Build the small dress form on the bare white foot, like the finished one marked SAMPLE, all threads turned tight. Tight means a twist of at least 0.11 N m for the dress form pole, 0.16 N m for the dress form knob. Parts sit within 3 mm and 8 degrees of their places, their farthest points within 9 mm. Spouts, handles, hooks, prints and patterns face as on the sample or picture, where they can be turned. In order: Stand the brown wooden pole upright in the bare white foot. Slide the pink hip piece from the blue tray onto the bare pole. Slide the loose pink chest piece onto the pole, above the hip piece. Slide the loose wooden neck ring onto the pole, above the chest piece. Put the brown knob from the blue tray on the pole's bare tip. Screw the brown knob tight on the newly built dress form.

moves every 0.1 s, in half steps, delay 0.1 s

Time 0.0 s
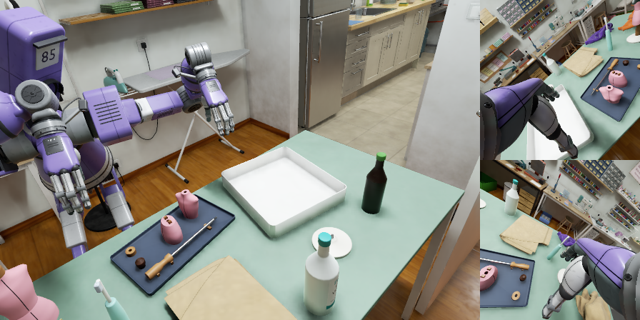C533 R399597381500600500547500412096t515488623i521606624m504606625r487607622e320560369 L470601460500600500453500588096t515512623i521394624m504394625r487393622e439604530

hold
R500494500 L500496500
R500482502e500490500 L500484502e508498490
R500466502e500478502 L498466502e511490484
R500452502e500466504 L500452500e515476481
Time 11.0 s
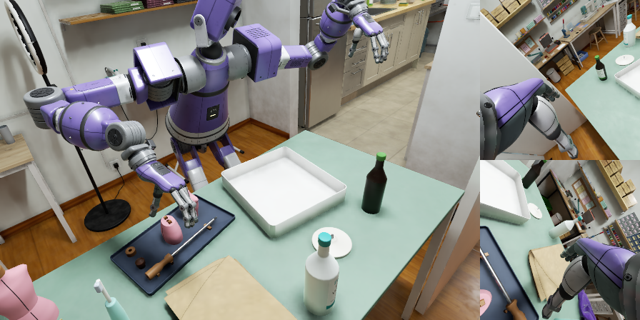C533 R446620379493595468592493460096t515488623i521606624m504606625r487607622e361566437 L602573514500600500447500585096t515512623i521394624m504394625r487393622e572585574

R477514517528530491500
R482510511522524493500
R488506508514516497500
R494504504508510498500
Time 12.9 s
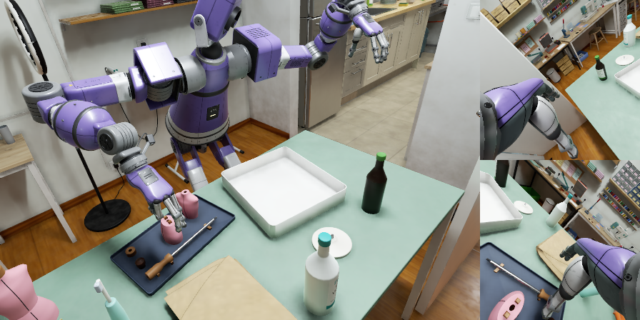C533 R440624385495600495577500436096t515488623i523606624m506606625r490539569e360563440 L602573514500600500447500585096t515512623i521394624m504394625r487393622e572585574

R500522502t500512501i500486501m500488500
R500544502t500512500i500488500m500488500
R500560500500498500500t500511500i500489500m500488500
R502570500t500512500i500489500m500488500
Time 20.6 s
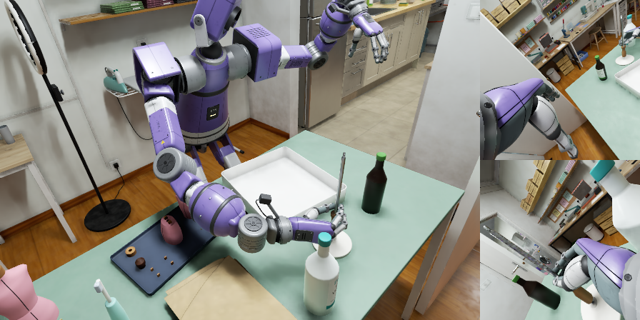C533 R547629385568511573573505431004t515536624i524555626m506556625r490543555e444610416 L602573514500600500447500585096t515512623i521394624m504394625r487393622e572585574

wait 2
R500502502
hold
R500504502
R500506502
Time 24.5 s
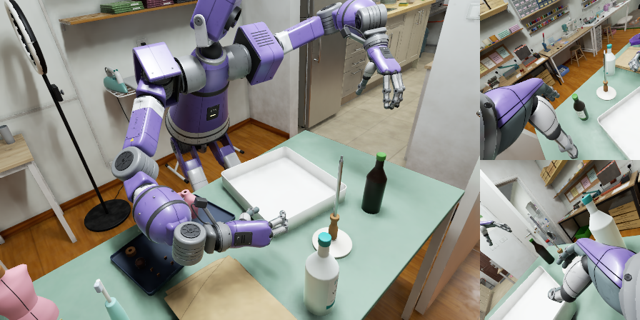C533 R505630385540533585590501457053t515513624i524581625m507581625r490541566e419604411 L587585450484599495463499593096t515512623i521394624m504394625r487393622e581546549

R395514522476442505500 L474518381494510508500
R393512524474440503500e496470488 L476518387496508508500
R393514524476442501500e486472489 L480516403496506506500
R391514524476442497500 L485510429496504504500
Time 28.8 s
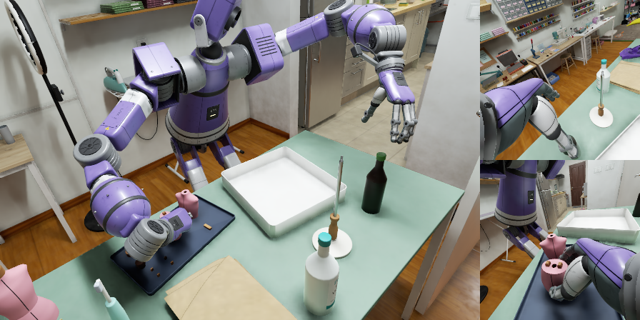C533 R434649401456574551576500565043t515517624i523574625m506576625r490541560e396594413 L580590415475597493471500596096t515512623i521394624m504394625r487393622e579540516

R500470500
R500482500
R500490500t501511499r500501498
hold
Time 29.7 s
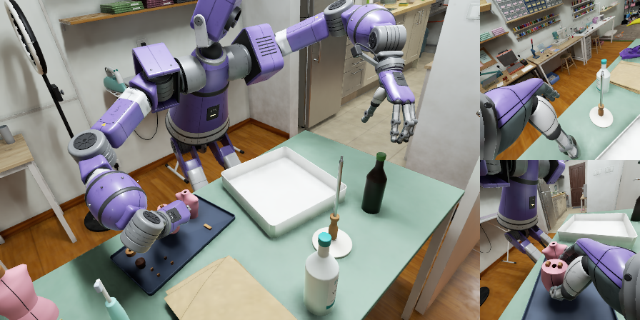C533 R435642401457574551576500565042t514518624i524574625m506576625r490543556e394590412 L580590415475597493471500596096t515512623i521394624m504394625r487393622e579540516

R563458484500528500500
R579446479500536500500
R591438475500540500500
R593434475500542500500
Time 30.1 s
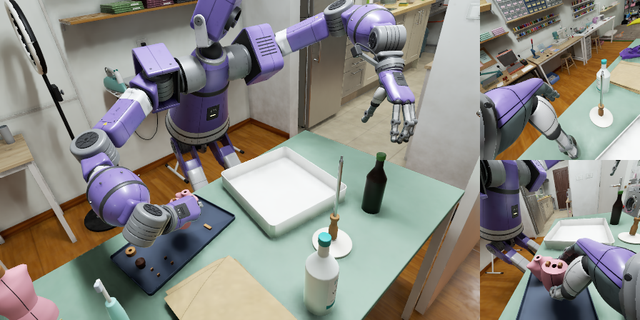C533 R447634398466574558587500550042t514518624i524574625m506576625r490543556e398589411 L580590415475597493471500596096t515512623i521394624m504394625r487393622e579540516

R593436477500540500500
R593436477500542500500
R593436477500542500500e520478489
R595434478500542498500e518478491
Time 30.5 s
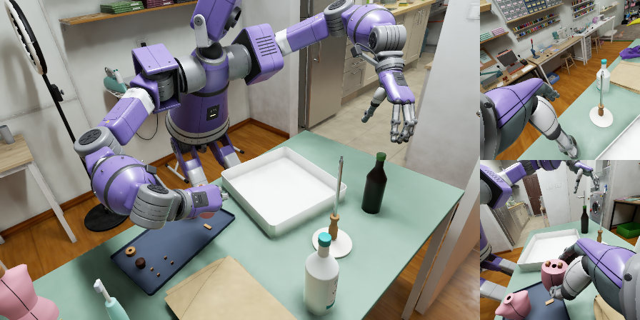C533 R467621394484574565597501523042t514518624i524574625m506576625r490543556e403586408 L580590415475597493471500596096t515512623i521394624m504394625r487393622e579540516

R595434480500542498500e520476489
R595438482500542498500
R597436482500542500500
R597438486500540500500
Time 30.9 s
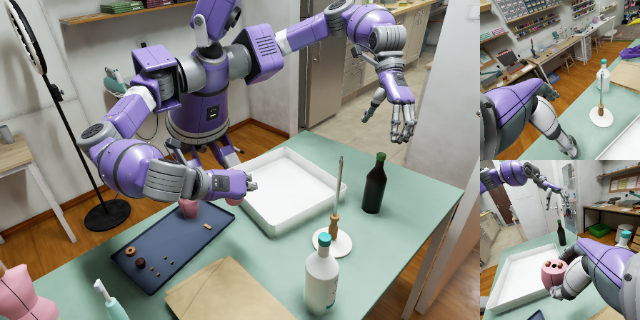C533 R485609390502574567600500497042t514518625i524574625m506576625r490543556e407581406 L580590415475597493471500596096t515512623i521394624m504394625r487393622e579540516

R597438486500540498500
R599438486500542498500t502511498r500501500
R599438486500542500500e538462491
R599440488500540500500e544456492
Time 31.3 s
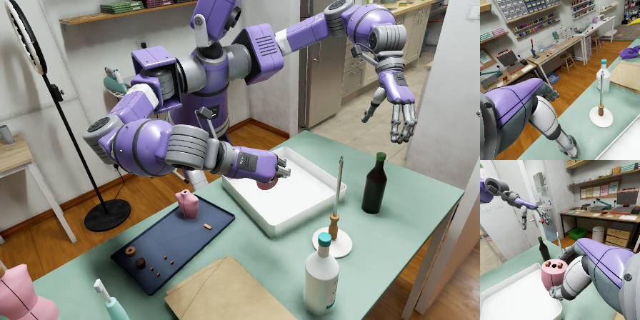C533 R508594386523574564594500466042t514518624i524574625m506576625r490543556e414577404 L580590415475597493471500596096t515512623i521394624m504394625r487393622e579540516

R600440492498540500500
R600446500498538500500
R602448506498536498500
R592466509500530498500
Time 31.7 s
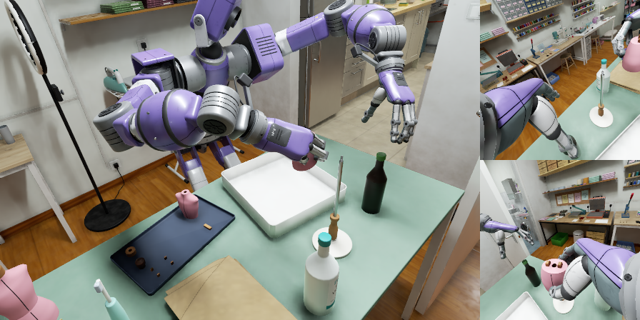C533 R529582384540574555581500441042t515518624i524574625m506576625r490543556e425568402 L580590415475597493471500596096t515512623i521394624m504394625r487393622e579540516

R580478513500524500500
R554500510498516500500
R534510505498510500500e522490503 L500500500
R514518501e508498500
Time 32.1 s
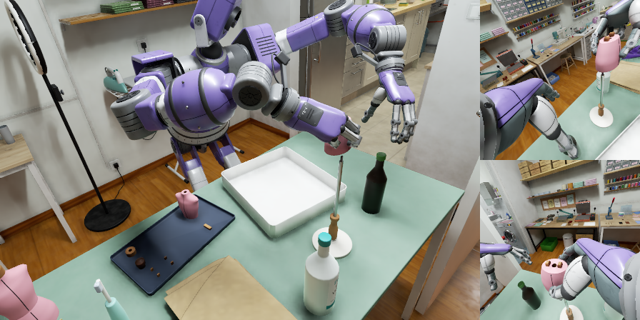C533 R544577386548573548571500429042t515518624i524574625m506576625r490543556e436562403 L580590415475597493471500596096t515512623i521394624m504394625r487393622e579540516

R506514500
R500512500
hold
hold
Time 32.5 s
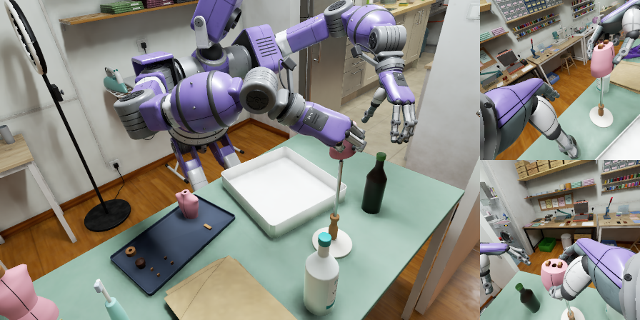C533 R548580387549574546568500427042t515518624i524574625m506576625r490543556e437563403 L580590415475597493471500596096t515512623i521394624m504394625r487393622e579541516

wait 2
R498502500
R496504498500502500500
R496506496
R498508496
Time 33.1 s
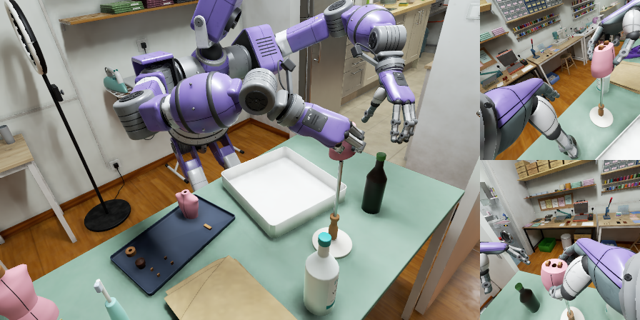C533 R547580386549574546568500427042t515518624i524574625m506576625r490543556e436563403 L580590415475597493471500596096t515512623i521394624m504394625r487393622e579541516

R498510498
R498510498
R498512500
R500514500
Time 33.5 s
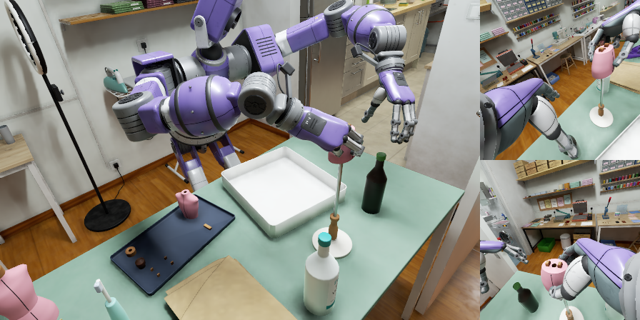C533 R547582386550574546568500426042t515518624i524574625m506576625r490543556e435564403 L580590415475597493471500596096t515512623i521394624m504394625r487393622e579541516

R500514500
R500514500t500511498i499495499
R500512500
R500510500
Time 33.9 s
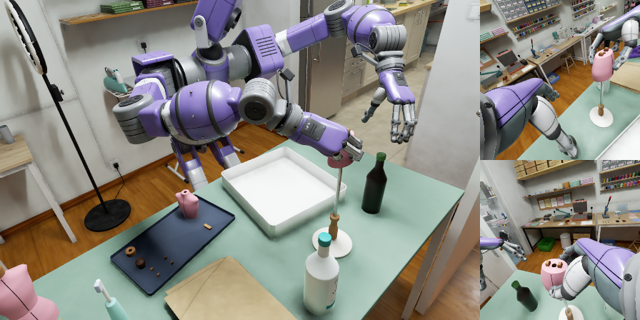C533 R547585385550574546568500427042t515518624i524574625m506576625r490543556e435565403 L580590415475597493471500596096t515512623i521394624m504394625r487393622e579541516

R500506500
hold
hold
R500500500
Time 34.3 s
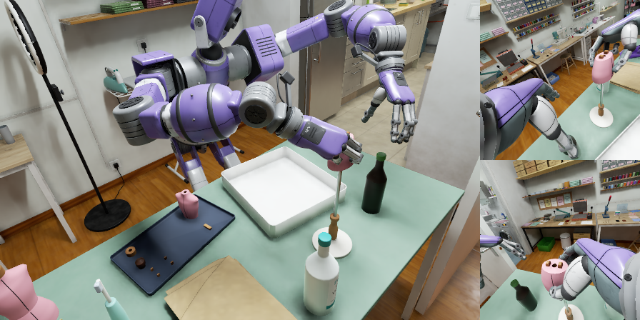C533 R547587385550574546568500427042t514518624i523574625m506576625r490543556e435566403 L580590415475597493471500596096t515512623i521394624m504394625r487393622e579541516

hold
R500502500
R500508500
R500518500
R500536500
R500550500
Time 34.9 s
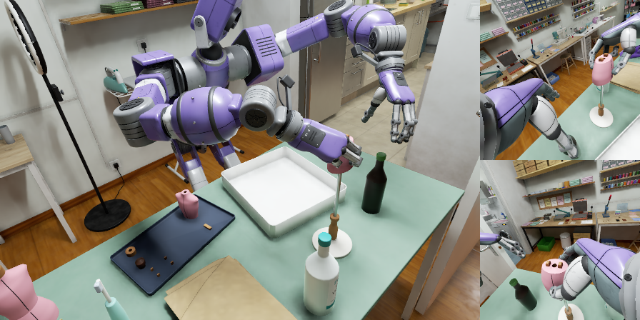C533 R547588386550574546568500427042t514518624i523574625m506576625r490543556e435567403 L580590415475597493471500596096t515512623i521394624m504394625r487393622e579541516

R500564500e496524500
R500574500
R500578500
R498584500
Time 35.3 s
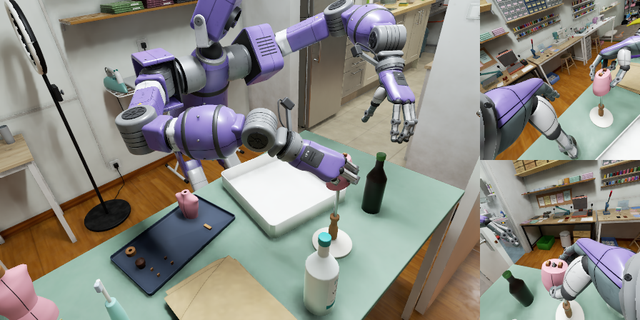C533 R547600386550574546568500427042t514518624i523574625m506576625r490543556e434572403 L580590415475597493471500596096t515512623i521394624m504394625r487393622e579541516

R500580500
R500576500
R500570500e502530506
R500562500
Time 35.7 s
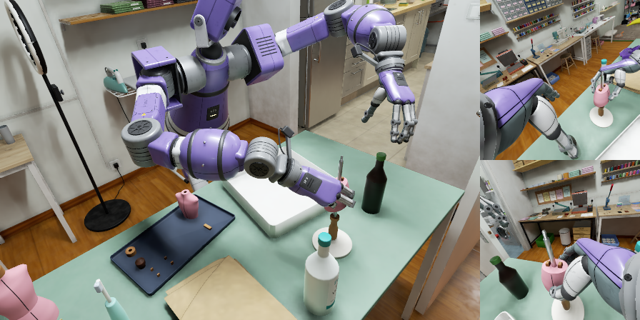C533 R547617386550574546568500427042t514518624i523574625m506576625r490543556e434581404 L580590415475597493471500596096t515512623i521394624m504394625r487393622e579541516

R500546500
R500534500
R500516498
R500508500t500508499i500496499m500496499
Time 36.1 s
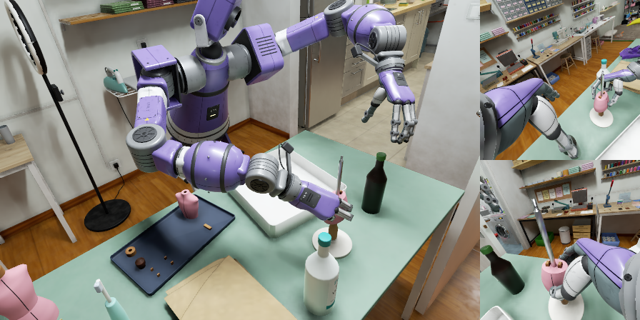C533 R547628386550574546568500427042t514518624i523575625m506576625r490543556e435586405 L580590415475597493471500596096t515512623i521394624m504394625r487393622e579540516

Rt500503500i500499500m500499500
Rt500499500i500501500m500501500
Rt500499500i500501500m500501500
Rt500498500i500502500m500502500
Rt500498500i500502500m500502500
Rt500495500i500506500m500506500r500499501
Rt500490500i500511500m500510500r500498505
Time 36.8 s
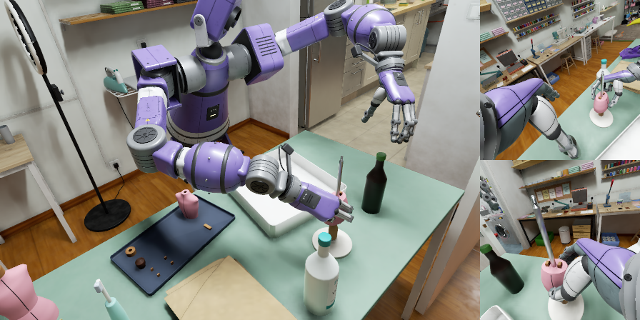C533 R547628386550574546568500427048t514515624i524577625m506578625r490543556e435587405 L580590415475597493471500596096t515512623i521394624m504394625r487393622e579540516

Ri500510500m500509500r500499505
Rr500499505
Rr500499505
Rt501499500r500499504
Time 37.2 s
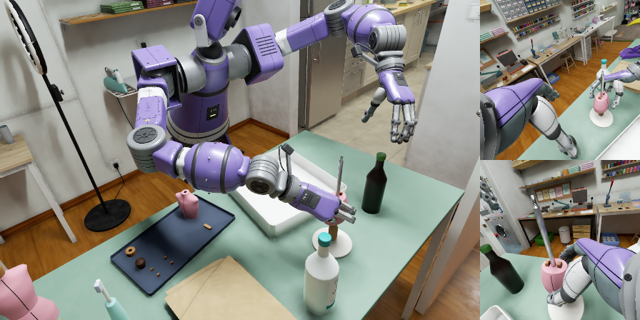C533 R547628386550574546568500427067t514506624i524588625m506588625r490542561e435587405 L580590415475597493471500596096t515512623i521394624m504394625r487393622e579540516

Rr500499503
hold
hold
Rr500500501 L502500502
L510500508500496498500
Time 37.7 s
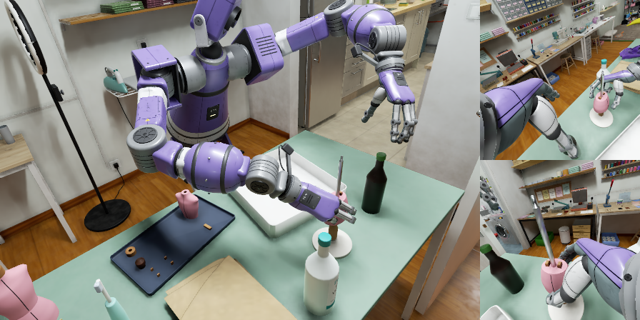C533 R547628386550574546568500427069t515505624i524588625m506589625r490540565e435587405 L580590415475597493471500596096t515512623i521394624m504394625r487393622e579540516

L523498519500492496500
L539496533500486494500
L552498550502482494500
L564500566502478494500e502488560
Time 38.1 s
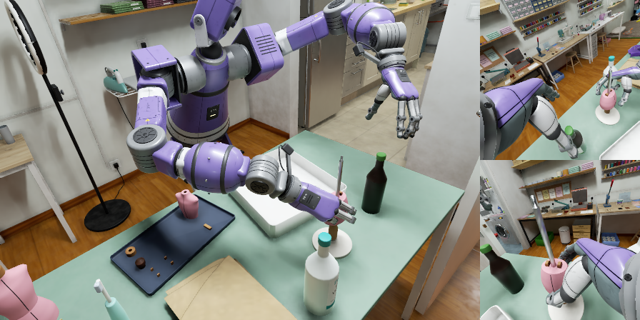C533 R547628386550574546568500427069t515505624i524588625m506589625r490540566e435587405 L584590419478597492466501594096t515512623i521394624m504394625r487393622e580540520

L571502581500474494500e499488572
L569508589498470494500e499496582
L566516599498468498500e499508592
L554526600496468502500e497518592
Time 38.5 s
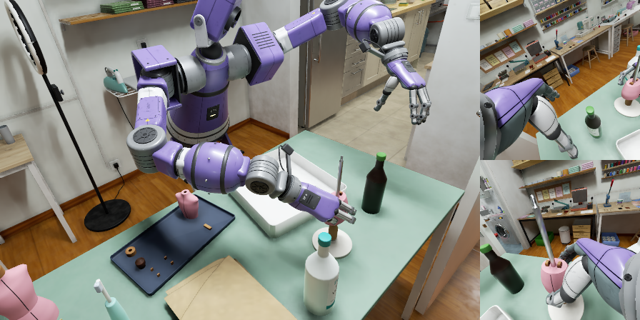C533 R547628386550574546568500427069t515505624i524588625m506589625r490540566e435587405 L598591434484598488450502586096t515512623i521394624m504394625r487393622e580538535

L540538598494470506500e495530592
L519550587492472512500e493542590
L497556570489476516500e493554580
L474562549487482518500e496566564
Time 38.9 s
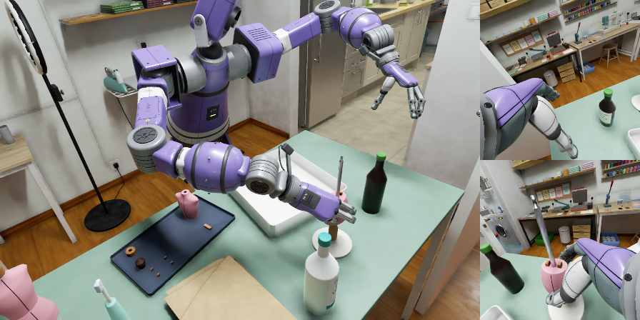C533 R547628386550574546568500427069t515505624i524588625m506589625r490540566e435587405 L606598453483596479432504573096t515512623i521394624m504394625r487393622e579545554

L451564526483488521500e496576554
L434556503481494523500e497576538
L416550487481498525500e499578522
L405538472481504523500e500576510
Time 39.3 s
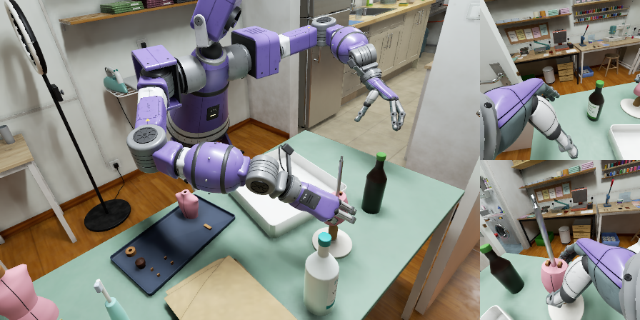C533 R547628386550574546568500427069t515505624i524588625m506589625r490540566e435587405 L597610459472590466425502566096t515512623i521394624m504394625r487393622e578559565

Re498500500 L401528464481508521500e502572498
L401518462481510519500e502566490
L405502460481512517500e503556484
L415502469485512515500e503544482
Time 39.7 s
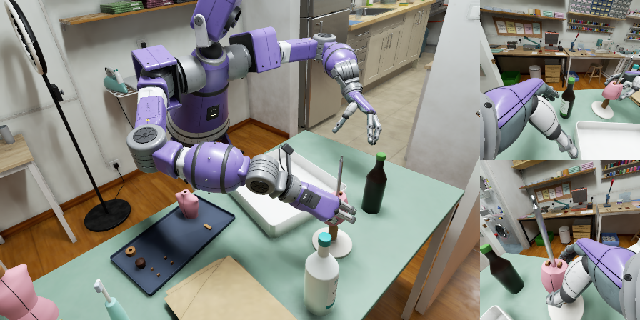C533 R547628386550574546568500427069t515505624i524588625m506589625r490540566e435586405 L575615451456578455428500570096t515512623i521394624m504394625r487393622e578574566

L433496473490510512500e505532482
L451496482492508508500e503524486
L470496491e500514492
L488498498498502502500e500502498
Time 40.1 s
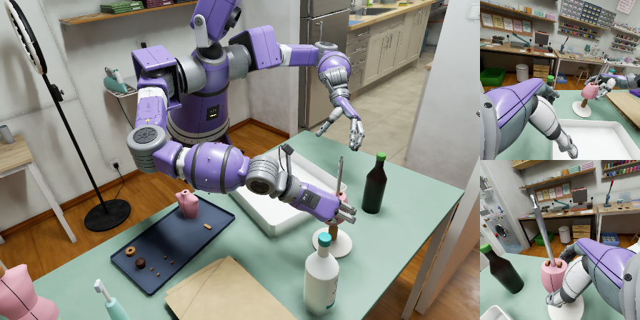C533 R547628386550574546568500427069t515505624i524588625m506589625r490540566e435587405 L561614446448571453433500574096t515512623i521394624m504394625r487393622e579582562

hold
hold
hold
R494494496 L488502498500504500500t500498501i500502501m500503500r500503500
R484486489500502500500 L472504493500508500500t500492501i500508501m500508500r500508500
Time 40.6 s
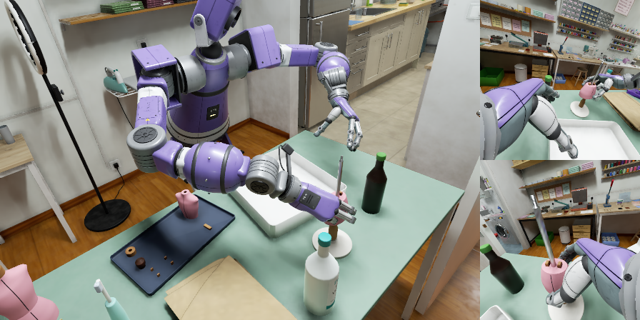C533 R547628386550574546568500427069t515505624i524588625m506589625r490540566e435586405 L561614446447571453434500575096t515512623i521394624m504394625r487393622e579582562

R471474479 L446508486500516500500t500489501i500511501m500512500r500512500
R459466472500502502500 L425512479502524500500t500488500i500513500m500512500r500512500
R443460466 L403514474502530498500t500496500i500501500m500501500r500506500
R427460463498498502500 L389516472500534498500t500487501i500506501m500504500r500506500
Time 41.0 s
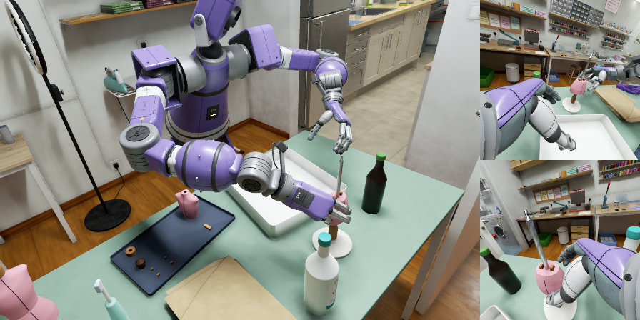C533 R541624382550574545567500426069t515505624i524588625m506589625r490540566e431584404 L551616444443571459442500581080t515501624i521406625m504405625r488405622e579590557

R411466463498490502500e436486500 L385516472500536498500t500496500i500503500r500502500
R399472466498484502500 L383516470500538500500i500503500m500505500r500503500
R399478470498482502500 L383516470500536500500i500502499m500504500e483554407
R409486477498482504500 L383516470500536498500t500488500i500505500m500504500e478546405
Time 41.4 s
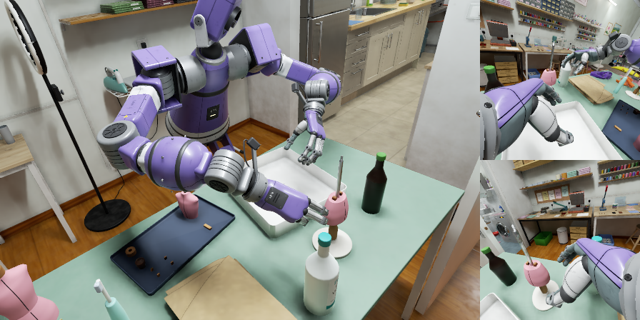C533 R524617374547575547571500429069t515505624i524588625m506589625r490540566e418582404 L527619438435572475464500593069t515494625i521411626m504409625r488410622e577605541

R429488481498486504500 L381516471500536498500t499500500i500501500m500502500
R454492488498490502500 L379516469500538498500t500502500
R478498495 L381518469500536498500
R494500498 L381516469500536498500
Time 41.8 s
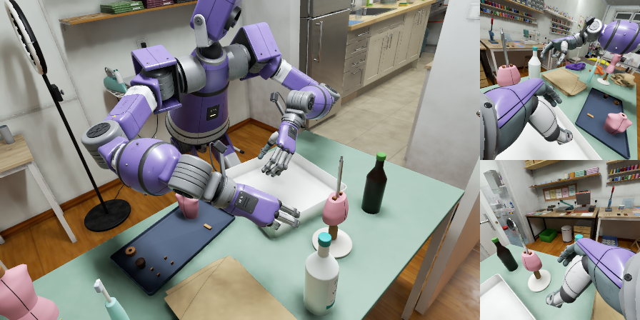C533 R509614371541577549577500437069t515505624i524588625m506589625r490540566e410581405 L503623433432573492489500599064t515492625i521412626m504412625r488411622e571614521

L381516471500536500500
L379516469500536500500
R500500500 L383516470500536498500
L383516472498536498500
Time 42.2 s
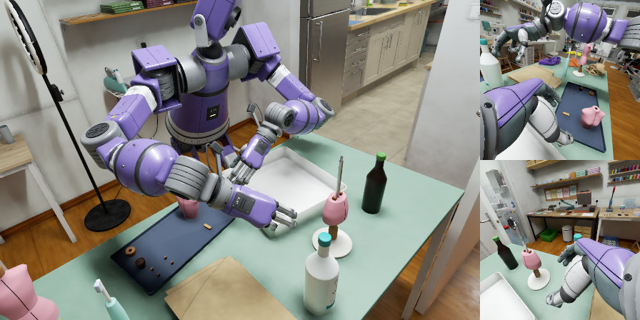C533 R508614370540577550578500437069t515505624i524588625m506589625r490540566e409582405 L478626427433573510515500599067t515494624i521412626m504412625r488411622e559619500

L393514474498532500500
L407512476500526500500
L437508484500518500500
L460506490498512500500e473490471
